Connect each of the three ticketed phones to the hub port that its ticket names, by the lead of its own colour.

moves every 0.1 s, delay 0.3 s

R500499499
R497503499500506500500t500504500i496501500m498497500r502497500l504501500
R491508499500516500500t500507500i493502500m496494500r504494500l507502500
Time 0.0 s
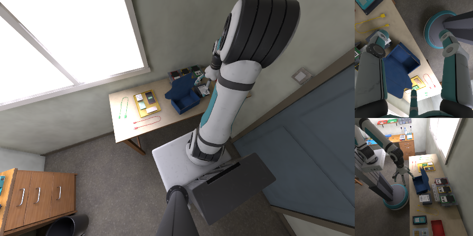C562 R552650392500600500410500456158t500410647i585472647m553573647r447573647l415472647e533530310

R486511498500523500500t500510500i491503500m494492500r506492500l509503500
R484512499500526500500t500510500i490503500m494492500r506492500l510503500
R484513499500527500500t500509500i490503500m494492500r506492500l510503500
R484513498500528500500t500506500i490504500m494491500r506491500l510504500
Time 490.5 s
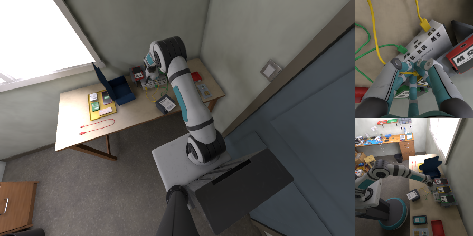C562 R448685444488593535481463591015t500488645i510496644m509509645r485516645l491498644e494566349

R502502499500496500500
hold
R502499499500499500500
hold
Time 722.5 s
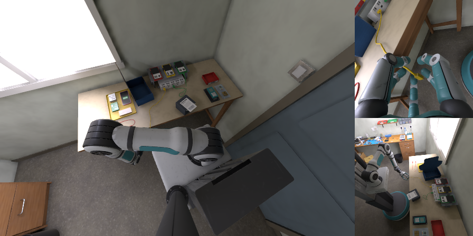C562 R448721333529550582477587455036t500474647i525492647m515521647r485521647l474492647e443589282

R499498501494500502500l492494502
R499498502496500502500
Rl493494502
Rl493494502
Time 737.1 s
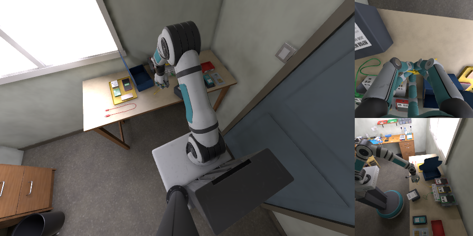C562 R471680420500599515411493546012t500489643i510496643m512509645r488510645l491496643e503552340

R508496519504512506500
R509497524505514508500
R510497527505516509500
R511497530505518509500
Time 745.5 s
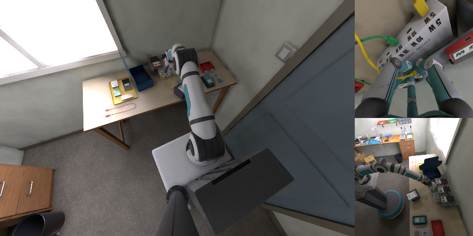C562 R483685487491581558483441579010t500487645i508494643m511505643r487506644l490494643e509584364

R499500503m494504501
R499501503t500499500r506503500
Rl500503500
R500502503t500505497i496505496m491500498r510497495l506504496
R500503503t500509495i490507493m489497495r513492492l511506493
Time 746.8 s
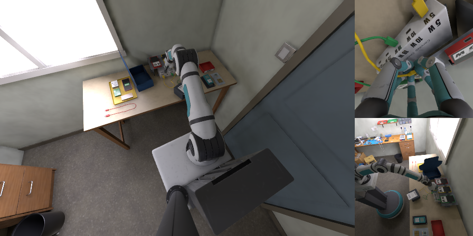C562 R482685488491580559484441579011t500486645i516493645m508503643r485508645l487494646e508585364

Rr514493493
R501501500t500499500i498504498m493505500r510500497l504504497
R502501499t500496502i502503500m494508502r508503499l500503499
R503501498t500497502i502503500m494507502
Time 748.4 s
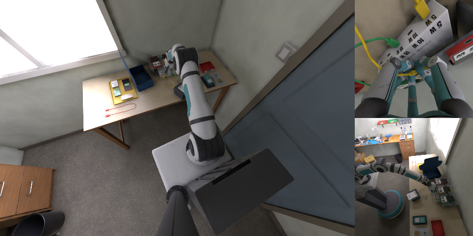C562 R483686486491580559483440579012t500487645i518495645m509506645r485511647l487496646e509583363

R504498492t500498501i500502500m491502498r510497496l502501499
R504497492t500495503i504501502m493505500r509500498l499499501
R503498492
R502497495
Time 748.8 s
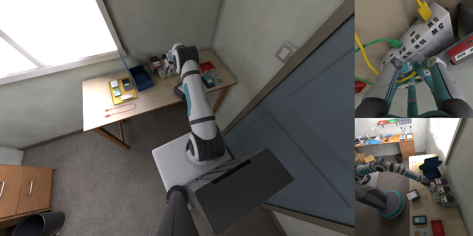C562 R484685483491580559484441579009t500490643i514495643m507505644r484510646l490497644e509581362

R501498497t500502499i496502498m490498496r512494494l505502497
Rt500507496i489504494m488494492r515489490l510504493
Rt500507496i489504494m487493492r515488490l511504493
Rt500503499i493503497m489496495r513491493l507502497
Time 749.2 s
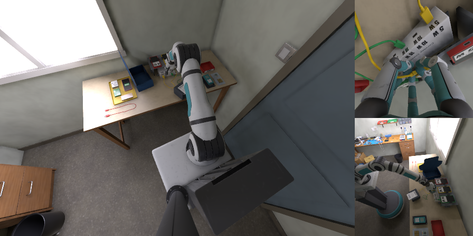C562 R485685482491580559483441579014t500487645i517496644m508507646r484512647l488496645e510578361

Rt500496502i503500502m495504500r509499498l498499502
Rm494504500r509499498
hold
Rt500502499i498502498m491499497r511494495l503501498
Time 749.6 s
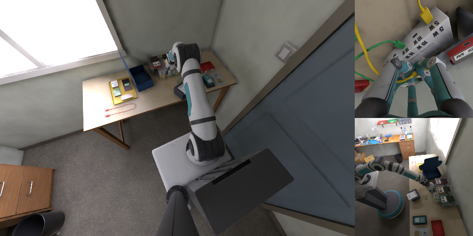C562 R485685481491581559483441579011t500489644i514496643m507506645r484511647l490497644e510578361

Rt500506497i491504495m488494493r514490491l509503494
R501498498500499500500t500507496i490504494m487492492r515488490l510503493
R501495493498494500500
R501490488497489500500t500498501i502501501m493502499r510497497l499499501
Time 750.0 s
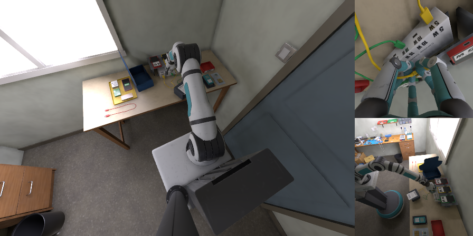C562 R485685481491581559483441579012t500488644i515496643m508507645r485512647l490497644e510578361

R501487486496486500500t500496502i504500502m494503500r509499498l497499502
R500488484495484500500
R499488484496484499500l499500500
R498489482496484499500t500504498i495503497m490497495r512493493l506502497
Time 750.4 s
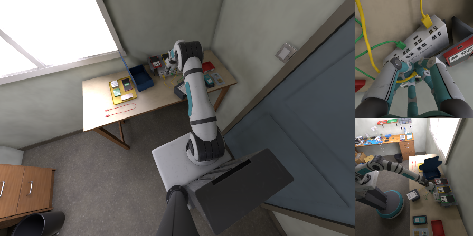C562 R485682478485582555475443578012t500488644i514496643m508507645r484511647l490497644e511575360

R497489479497484499500t500508496i489504494m487492491r515488490l511503493
R496490477497484499500
R494491473497484499500t500502499i496502498m490497495r512493494l504501497
R493493470498484499500t500496502i504501502m494503500r509500498l497499502
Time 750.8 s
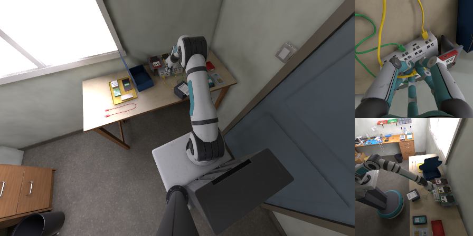C562 R483677469473586544454449572011t500489644i514496643m508507645r485511647l491497644e515568357

R491494466499484499500
R489495464499485499500i503501501m494503499l498499501
R488496462499485500500t500501499i498502498m492499496r511495495l502501498
R488497461499484500500t500506497i492503495m488494493r514490492l508503495
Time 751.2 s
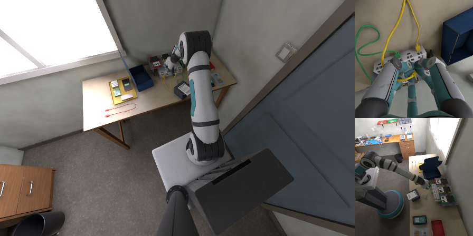C562 R481675459466587535439451563013t500488644i515496644m508507646r484511647l489497644e516563354

R488498463499484499500t500507496i490504494m487492492r515488490l510503494
R488499464499485499500t500506497
R488500466499485499500t500498501i502501501m493501498r509498496l499499500
R489501467499484499500t500496502i504500502m494503499r509499498l497499502
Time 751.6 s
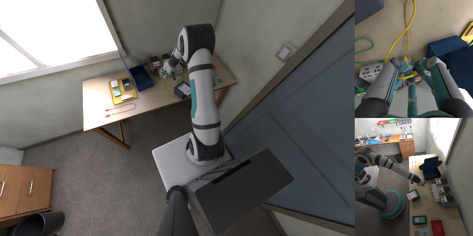C562 R474673441459588525425452545010t500489643i513496643m508507645r485511647l491498643e515555347

R489503469499484498500
R489504471499485498500r509498497
R489504471499485498500t500504498i495503497m490496495r512492493l505501497
R489505472499485498500t500508496i490504494m487492492r515488490l511503494
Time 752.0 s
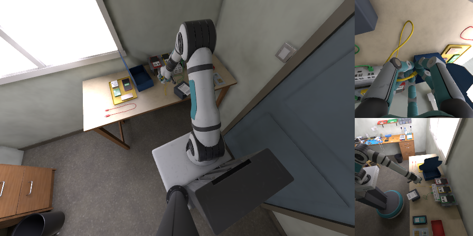C562 R469674426457589514415455527014t500486645i516496644m509508646r484512648l489497644e513551343

R489505473500485498500i490504494l510503494
R489506473500484498500t500502499i496502498m490497496r512494494l504501498
R490505474500485497500t500496502i504500502m494503500r509500498l497498502
R490506474500485496500
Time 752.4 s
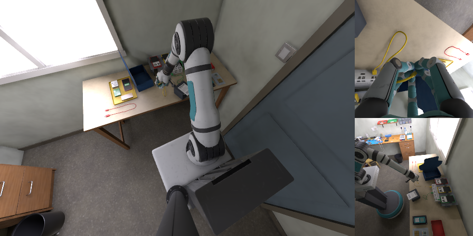C562 R464677414458591504410458508010t500490643i512496642m508507645r485510646l492498643e511550341

R490506474500485496500m494502499
R490507476501485496500t500501499i498502499m492499496r510495495l502500498
R490507477502486495500t500506497i492503496m488494493r513490492l508502495
R490507478502486495500t500508496i490504494m487492492r515488490l510503494
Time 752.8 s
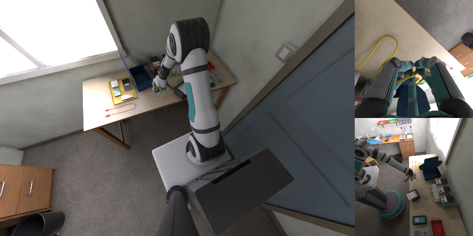C562 R459680403463593495408463487015t500486645i516495644m509508646r485512647l489497645e507549339

R491507479503487494500
R492508480503487493500t500498501i502501501m494501499r509498497l498499501
R492509481504487493500t500496502i504500502m494503499r508500498l497498502
R493510482505488494500
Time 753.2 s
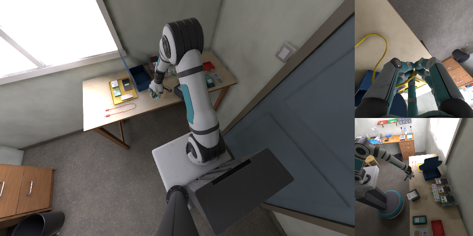C562 R455684394472596491410471467010t500490643i512496642m508507645r485510646l492498643e502549336

R493510483506488494500t500499500i502501501
R493510483507488493500t500504498i495503497m490496495r512493494l505501497
R493512483508489494500t500508496i490504494m487492492r515488491l510503494
R494513484508489494500t500507496i490504494r515489490
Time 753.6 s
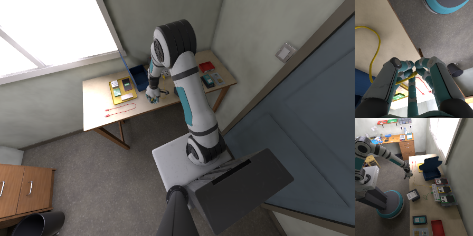C562 R451688386483598494416483448015t500486645i516496644m509509646r485512647l489497644e497549333

R495514484509489494500t500502499i496502498m491497496r512494494l503500498
R495514485510490495500t500496501i504500502m494502499r508500498l497498502
R495515485510490496500
R495515485510489496500t500498501
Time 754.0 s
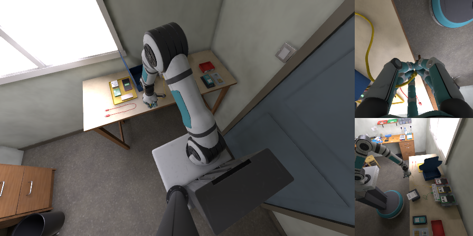C562 R448694380493600504425498434010t500490644i512496642m508507645r485509646l492498643e490549330

R496513486510490496500t500502499i499502499m492499497r510496495l502500499
R496511488509491497500t500506497i492504495m489494493r514491492l507502495
R498507492506494499500t500508496i490504494m487492492r515489491l510503494
Rt500504498i494503497m489495494r513492493l506502497
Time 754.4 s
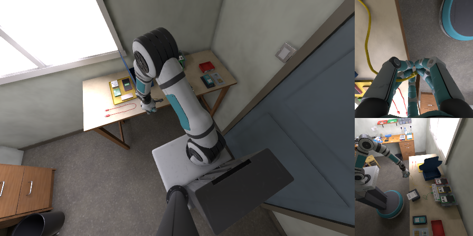C562 R446701374498598518437513424014t500486645i515496644m509509646r485511647l489497644e484551326

Rt500497502i503500502m494502499r508500498l497498502
Ri504500502
R501499500
Rt500501500i500501500m492499498r509497497l501500500
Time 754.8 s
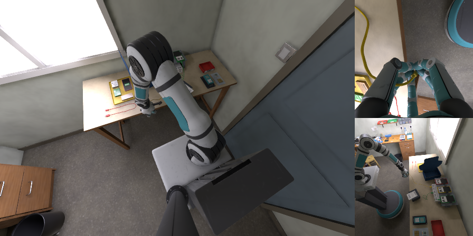C562 R445703372497597523441517421012t500489644i512496643m509508645r485510646l491498643e482551325

Rt500505497i493503496m489494494r512492493l506502496
R501500499501500500500t500508496i490504494m487491492r514489491l510503494
R501504498503499500500t500506496i492503495m488492492r514490491l508502495
R501507497505498500500t500498501i503500502m494501499r508499498l498499502
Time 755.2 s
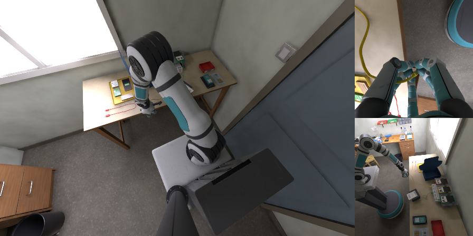C562 R445703372498597523441517421014t500487645i515496644m510509646r485511647l490497644e482551325

R500509497506498501500t500497501m494502499r508501498l496498502
R499508497507497501500t500497501
R500509497507497501500
R500509496506497501500t500504498i495503497m490495494r511494494l505501497
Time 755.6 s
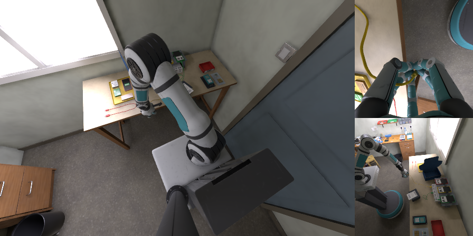C562 R445706372497596529442522421013t500487645i513495644m510509646r485510647l490497644e479553325

R499510497507497501500t500508496i490504494m487491491r514489491l510503494
R499512497508497501500l510503494
R498514497509496502500t500502499i497502498m491496495r512494494l503501498
R499516497509496502500t500497501i504500502m495501499r508500498l496498502
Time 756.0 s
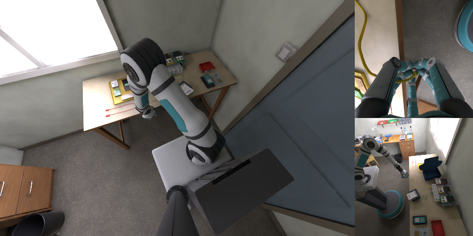C562 R444710371495592538446529421012t500489644i512496643m509508645r485510646l491498643e475556325

R499517498508497502500m494501499
R499517499507497503500t500498501m494501499l497499502
R499517500507497503500t500501499i499502499m492498496r510496496l502501499
R500517500507498502500t500506498i492503496m489493493r513492493l508502496
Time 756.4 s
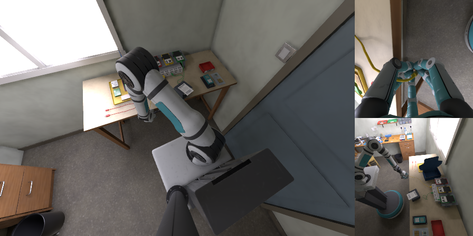C562 R443716370491587548449537422013t500487644i513496643m510509646r485510646l490497643e470561325

R500512500505499501500t500508496i490504494m487491491r514490491l510503494
R500504500502499501500t500506497
Rt500498501i502500501m493500498r508498497l498499501
Rt500497501i504500502m494501499r507500498l496499502
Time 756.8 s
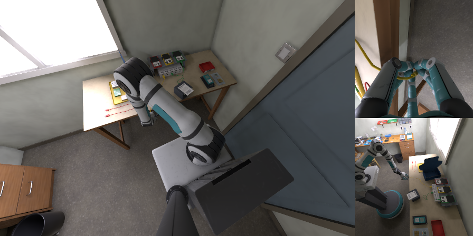C562 R443724370487582556451543425012t500488644i512496643m510509645r486510646l491497643e464570327

Rt500497501
hold
Rt500504499i496502498m490495495r511494495l505501498
Rt500508496i490504494m487491491r514489491l510503494
